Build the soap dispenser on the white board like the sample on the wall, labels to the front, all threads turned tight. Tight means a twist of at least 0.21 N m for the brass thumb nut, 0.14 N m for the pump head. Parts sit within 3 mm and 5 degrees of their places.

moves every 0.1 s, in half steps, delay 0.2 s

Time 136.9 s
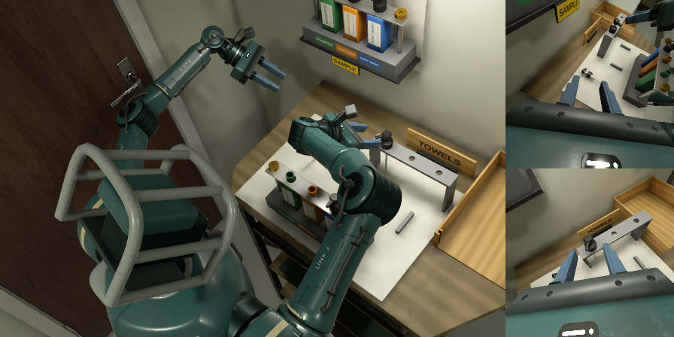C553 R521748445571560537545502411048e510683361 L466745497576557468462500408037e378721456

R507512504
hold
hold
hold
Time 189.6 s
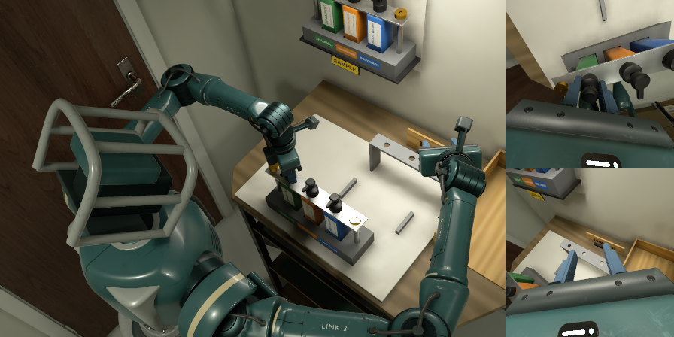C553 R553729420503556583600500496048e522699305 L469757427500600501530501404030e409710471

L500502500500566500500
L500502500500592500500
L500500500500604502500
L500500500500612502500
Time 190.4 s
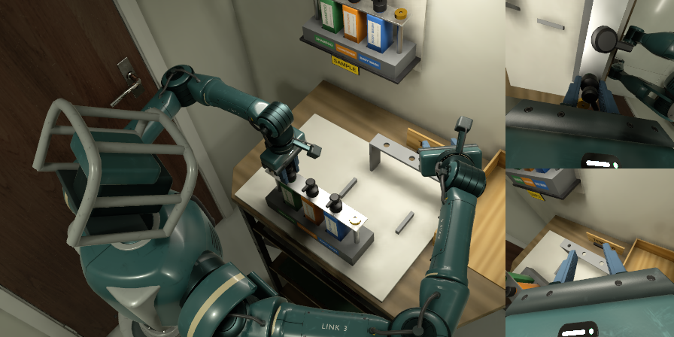C553 R553729420503556583600500496048e522699305 L469757427500600500425500433030e409711471

L500500500502612500500
L500500500500612500500
L500500500500614500500
L500500500500612500500
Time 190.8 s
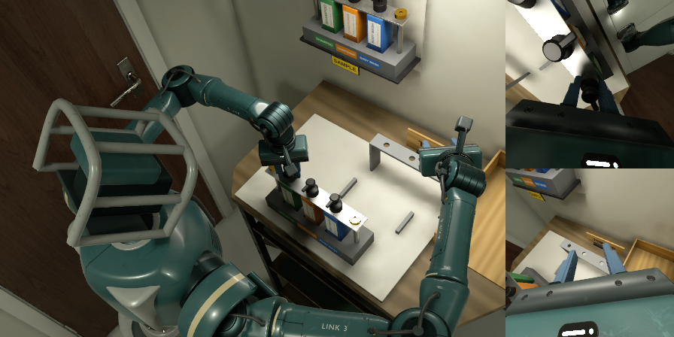C553 R553729420503556583600500496048e522699305 L469757427500600501401500510030e409711471

L500498500502612500500
L500498500502612500500
L500498500500614500500
L500498500500612502500
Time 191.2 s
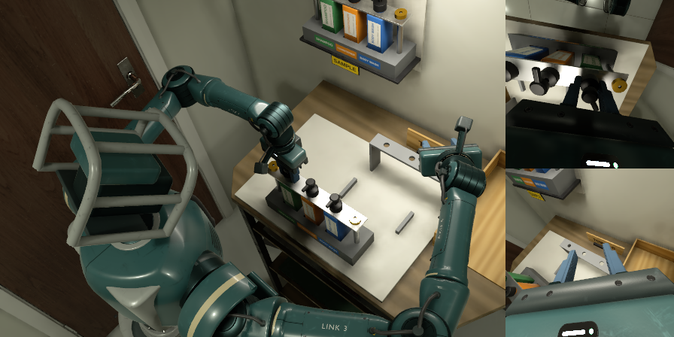C553 R553729420503556583600500496048e522699305 L469757428500600501441499580030e409711471

L500498500501610502500
L500498500502598500500
L500498500502578500500
L500498500502546500500
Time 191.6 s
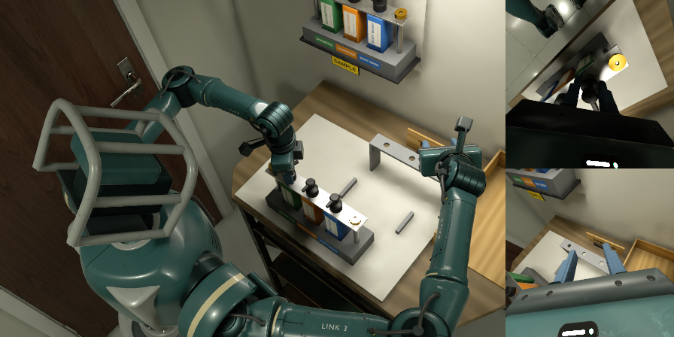C553 R553729420503556583600500496048e522699305 L469757427500600501518499598030e409711471

hold
hold
hold
L500496500500484500537
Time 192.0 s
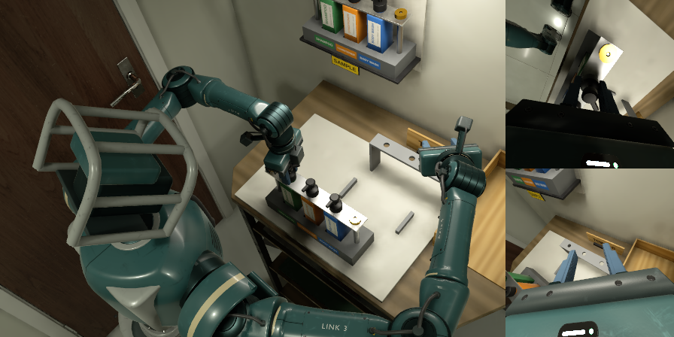C553 R553729420503556583600500496048e522699305 L469757427500600500545499589030e409712471

L500496500500462500500
L500496500502430500500
L500498500502404500500
L500500500500392500500
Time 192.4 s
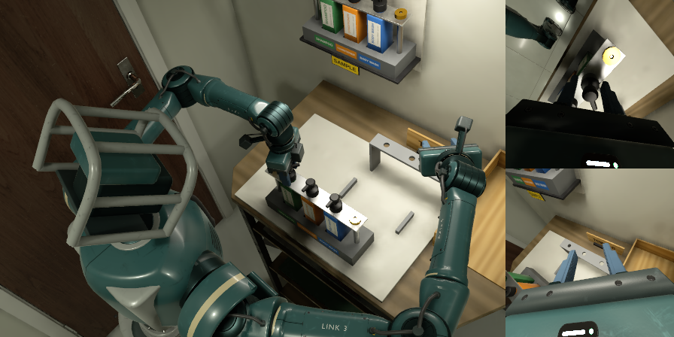C553 R553729420503556583600500496048e522699305 L469756427500600500526500596046e409711472

L500500500500388498500
L500500500500386498500
L500500500500386498500e500494502
L500500500500388500500
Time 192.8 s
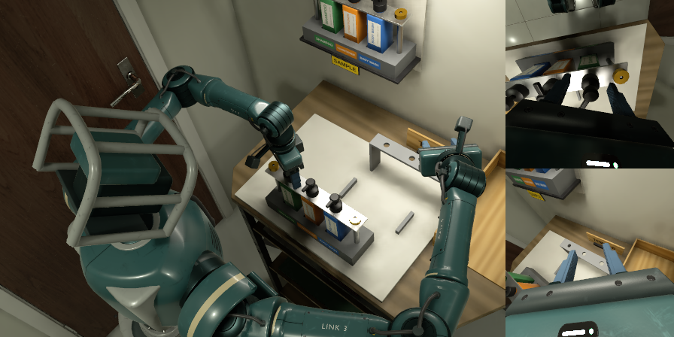C553 R553729420503556583600500496048e522699305 L469756427500600501449499586067e409711471

L500500502500388500500
L500500500500388498500
L500500500500390498500
L500500500500388498500
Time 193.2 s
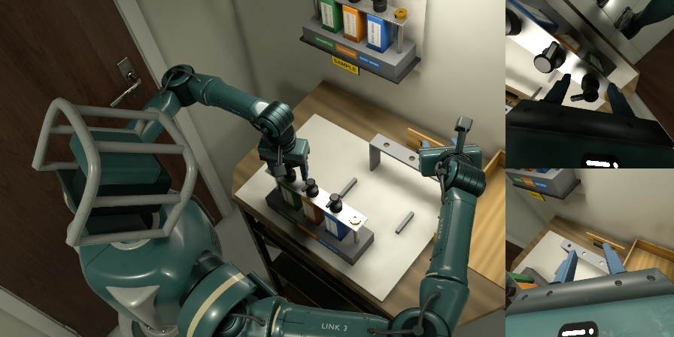C553 R553729420503556583600500496048e522699305 L469756427500600501402499520067e409710471

L500500500500388498500
L500500500500386498500
L500500500499386498500
L500500500498388500500e496494501
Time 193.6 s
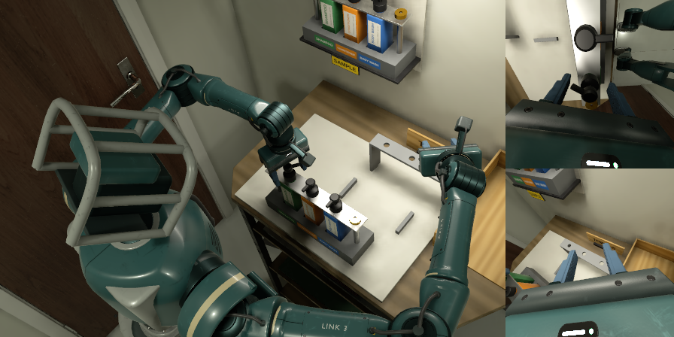C553 R553729420503556583600500496048e522699305 L469756427500600501419501441067e409710471

L500500500500388500500
L500500500500388498500
L500500500500388498500
L500500500500386500500
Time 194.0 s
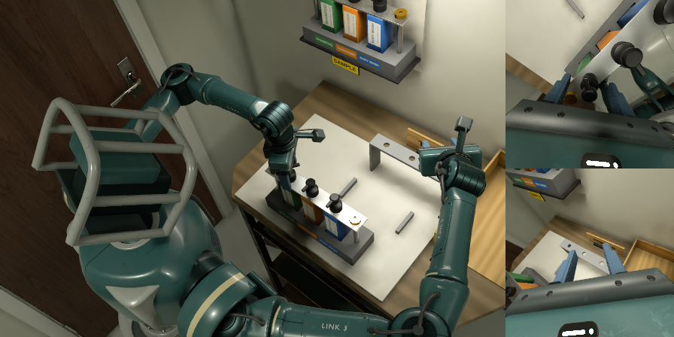C553 R553729420503556583600500496048e522699305 L469756427500600501489501401067e409709471

L500500500500392500460
L500500500500418500460
L500500500500450500460
L500500500500490500468
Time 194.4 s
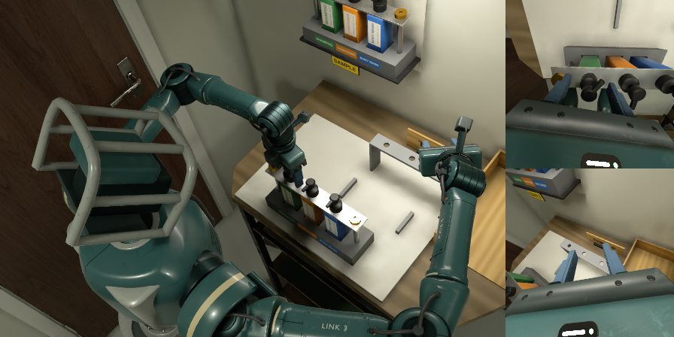C553 R553729420503556583600500496048e522699305 L469756427500600501564501423061e409709471

L500500500500528500500
L500500500500568500500
L500500500500598500500
L500500500500610500500
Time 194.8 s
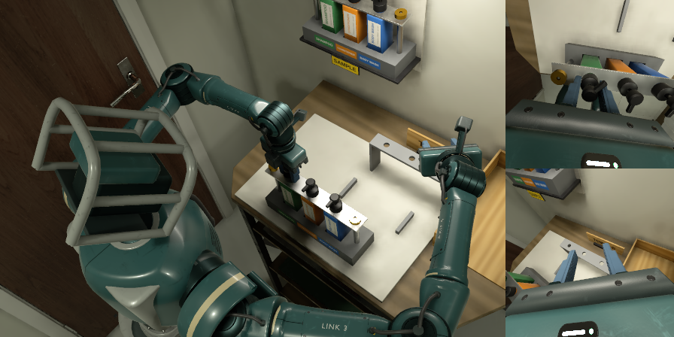C553 R553729420503556583600500496048e522699305 L469756427500600501562501422031e409709471

L500500500500612500491
L500500500500612502500
L500500500500612502500
L500500500500612500500
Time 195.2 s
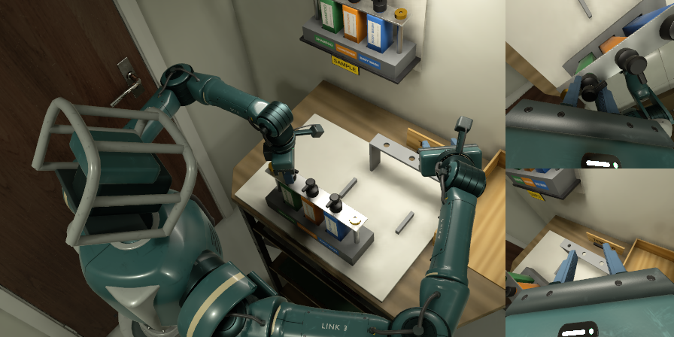C553 R553729420503556583600500496048e522699305 L469756427500600501486501401030e409710472

L500500500500612500500
L500500500500614500500
L500500500502612500500
L500500500502612500500
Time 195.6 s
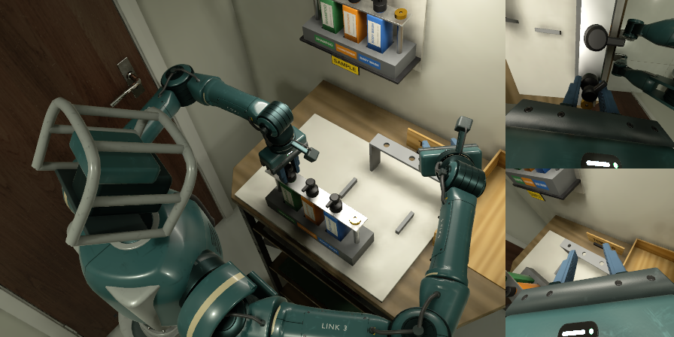C553 R553729420503556583600500496048e522699305 L469756427500600500417500444030e409710472

L500500500500612500500
L500500500500612502500
L500500500500612502500
L500502500500612500500
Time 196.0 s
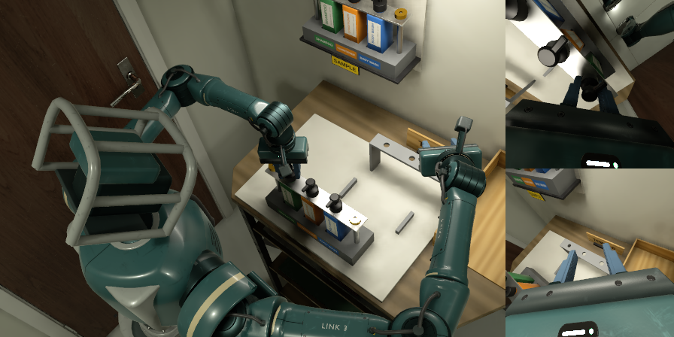C553 R553729420503556583600500496048e522699305 L469757427500600501403500524030e409711472

L500502500500612500500
L500500500502612500500
L500500500502614500500
L500500500500612502500
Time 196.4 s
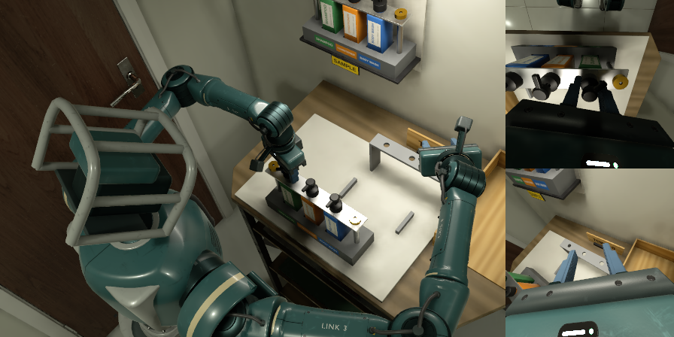C553 R553729420503556583600500496048e522699305 L469757427500600500452500588030e409711472

L500502502500608502500
L500500500502584500500
L500500500502554500500
L500500500502526500500
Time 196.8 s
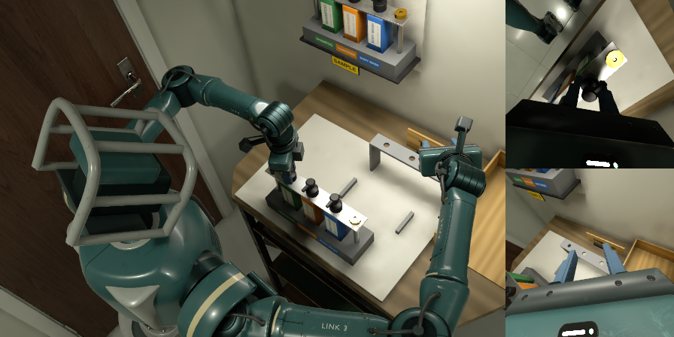C553 R553729420503556583600500496048e522699305 L469757427500600500529500596030e409711471

hold
hold
L500500502500488500537
L500500502500470500500
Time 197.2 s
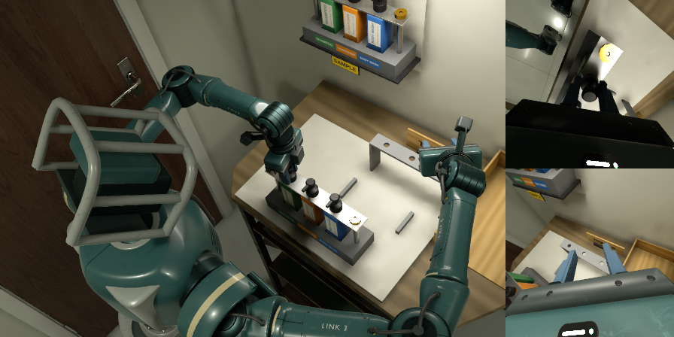C553 R553729420503556583600500496048e522699305 L469757427500600500545500589030e409711471

L500498500502436499500
L500496500502404499500
L500498500500390498500
L500498500498388500500
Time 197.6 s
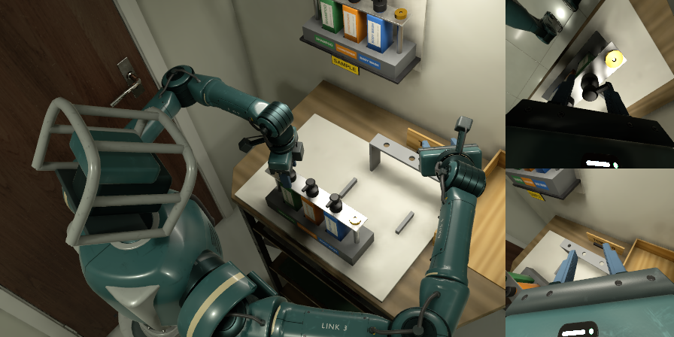C553 R553729420503556583600500496048e522699305 L469756427500600501513499599057e409711471

L500500500498388500500
L500500500500386500500
Re500500502 L500500500500388498500e500492500
L500500500500388498500
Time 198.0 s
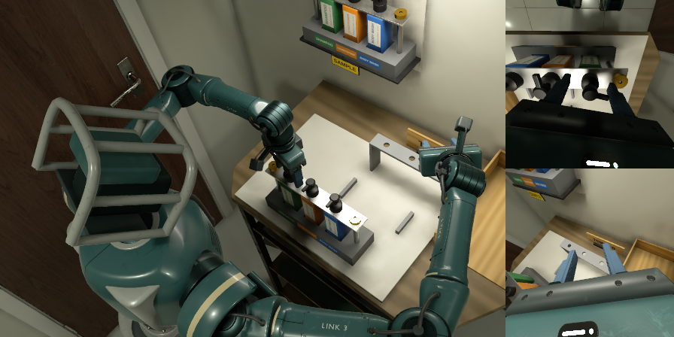C553 R553729420503556583600500496048e522699305 L469756428500600500435500576067e409711471

L500500500500388500500
L500500500500386500500
L500500500500388498500
L500500500500388498500
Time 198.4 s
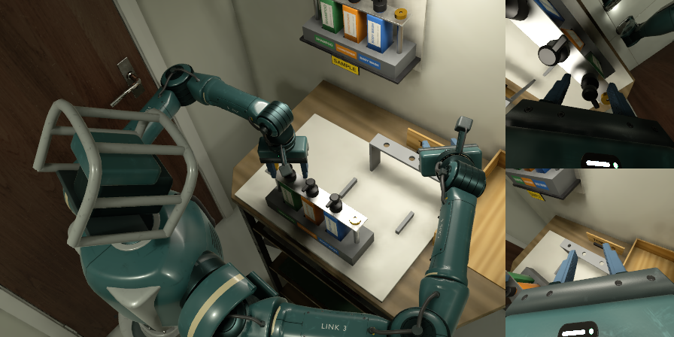C553 R553729420503556583600501496048e522699305 L469756427500600501400500503067e409710471

L500500500500388498500
L500500500500388500500
L500500498500388500500
L500500500500388498500
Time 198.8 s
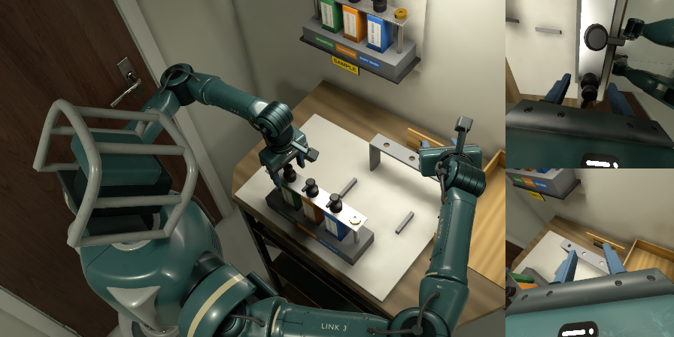C553 R553729420503556583600500496048e522699305 L469756428500600501431501428067e409710471

L500500500500388498500
L500500500500386498500
L500500500500388500500
L500500500500388500500
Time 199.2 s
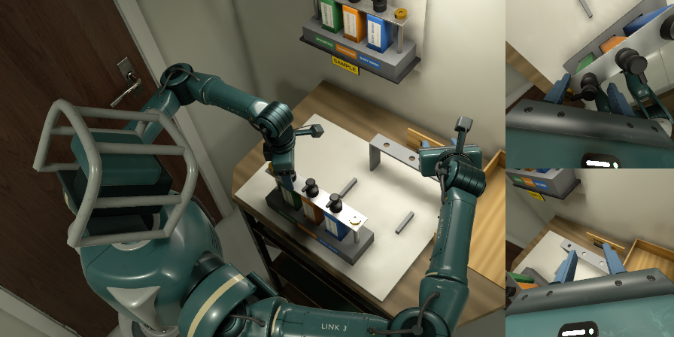C553 R553729420503556583600500496048e522699305 L469756427500600501507501400067e409709471

L500500500500388498500
L500500500500388498500
L500500500500388498500
L500500500500388500500
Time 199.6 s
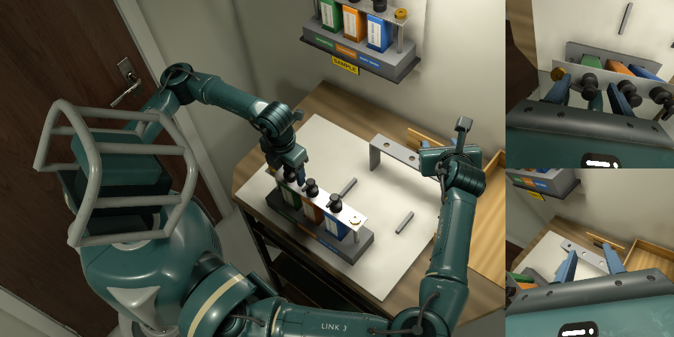C553 R553729420503556583600500496048e522699305 L469756427500600501579501438067e409709471

L500500500500388500500
L500500500500394500460
L500500500500422498460
L500500500500458498460
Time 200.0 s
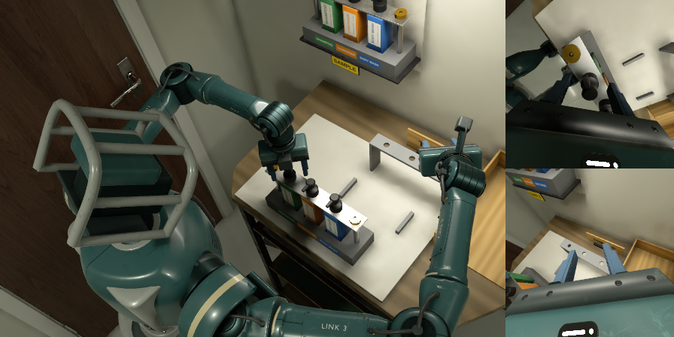C553 R553729420503556583600500496048e522699305 L469756427500600501599500516067e409709471

L500500500500512500500
L500500500500560502500
L500500500500592502500
L500500500500606500500
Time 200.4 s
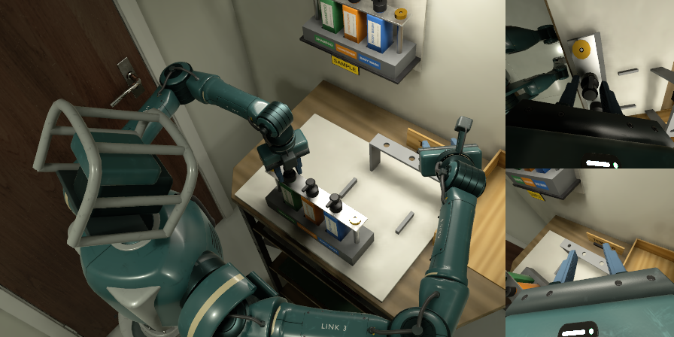C553 R553729420503556583600500496048e522699305 L469756427500600501595500530033e409708471

L500500500500612500500
L500502500500612502492
L500502500500612502500
L500502500500612500500
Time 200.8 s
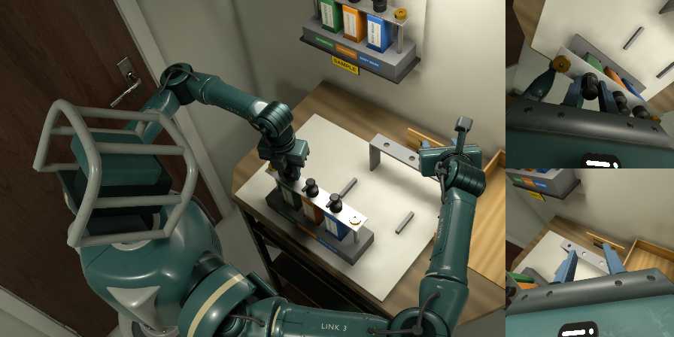C553 R553729420503556583600500496048e522699305 L469756427500600501589500454030e409709472

L500502500500612500500e498494501
L500502500501612502500
L500502500501612502500
L500502502500612500500
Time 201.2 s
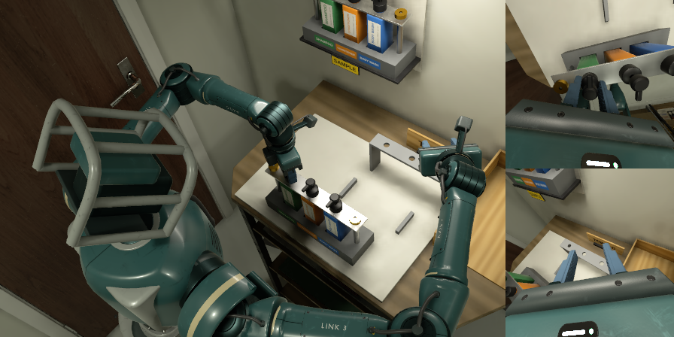C553 R553729420503556583600500496048e522698305 L469756427500600500526500404030e409709472

L500502502500612500500
L500502500502612500500
L502502500502614500500
L502502500502612500500
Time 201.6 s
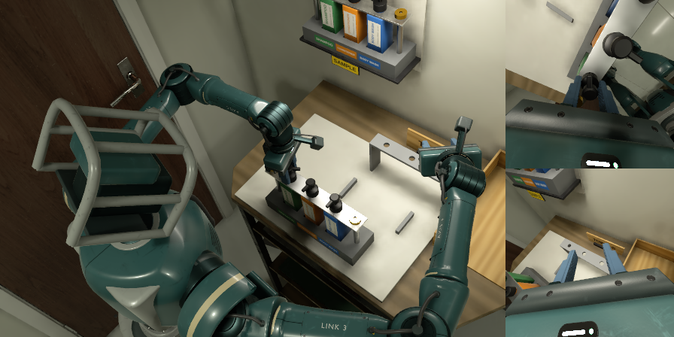C553 R553729420503556583600500496048e522698305 L469756427500600500446500416030e409709472

L500502500500612500500
L500502500500612500500
L500502500500612500500
L500502498500614500500
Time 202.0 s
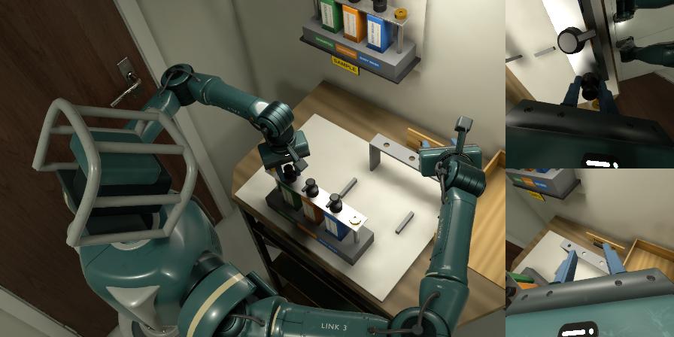C553 R553729420503556583600500496048e522698305 L469757428500600501401500483030e409710471

L500502498500614500500
L500502498500610500500
L500502500500600500500
L498500500500582500500
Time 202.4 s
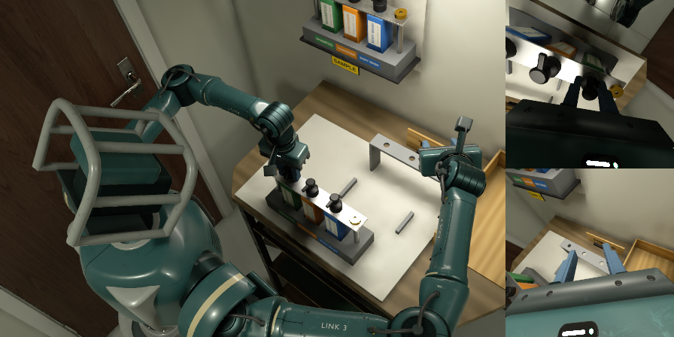C553 R553729420503556583600500496048e522698305 L470757428500600501421499562030e409710471

L498500500500550500500
hold
hold
hold
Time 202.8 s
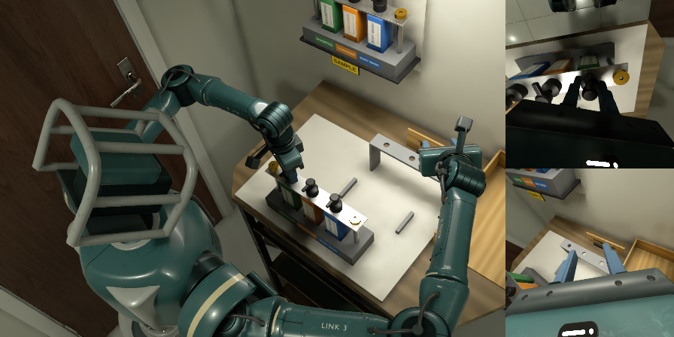C553 R553729420503556583600500496048e522698305 L469757427500600501458499591031e409711472

L500500500500504500517
hold
hold
hold
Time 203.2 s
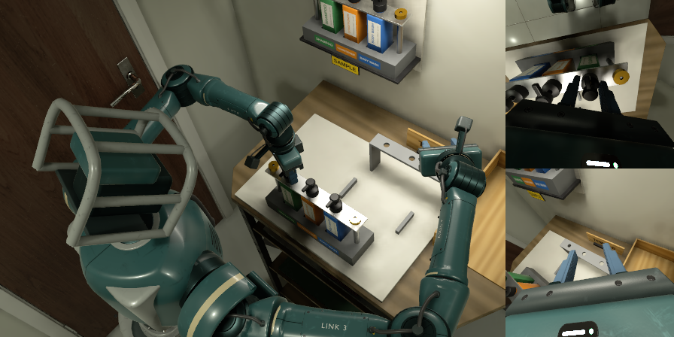C553 R553729420503556583600500496048e522698305 L469757427500600501460499592039e409711472

hold
hold
L502488500
L502472500500498502500
L501452502498494501500
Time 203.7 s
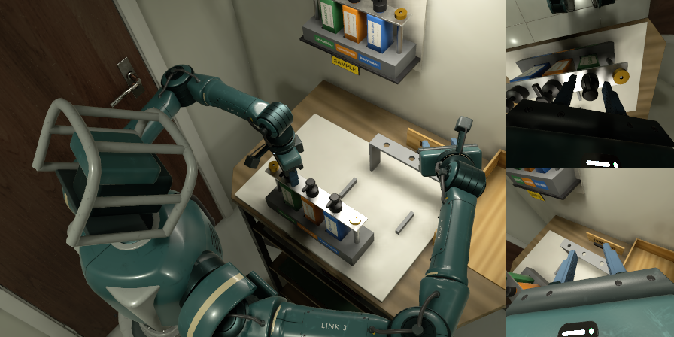C553 R553729420503556583600500496048e522698305 L469757428500600501460499592047e409711472

L501442502494488501500
L502444509487478501500
L501454513482468500500
L501466521478460499500
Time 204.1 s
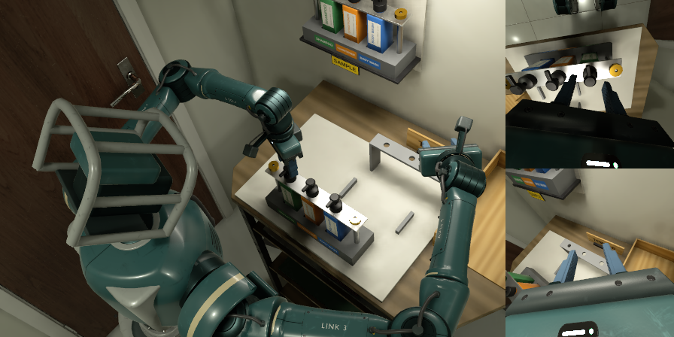C553 R553729420503556583600500496048e522698305 L470746428500600497454502589047e409706471

L502476527475456500500
L502480535473454500500
L500484541473452500500
L499486547473452500500
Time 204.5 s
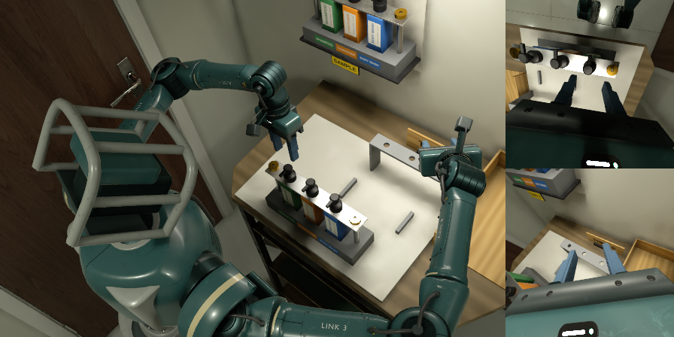C553 R553729420503556583600500496048e522698305 L470739433503598480430516570047e404706474

L500486551473452500500
L501488554473452500500
L500490558473452500500
L500492560473454500500
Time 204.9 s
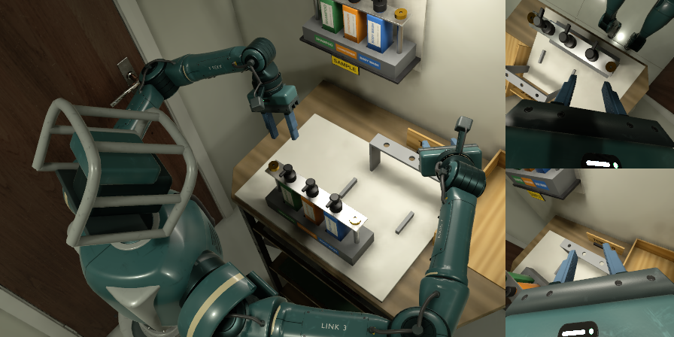C553 R553729420503556583600500496048e522698305 L470736443514592464411527536047e394709479

L499490564473452500500
L499492564473452500500
L499492564473454500500
L499494564473454500500e457506506
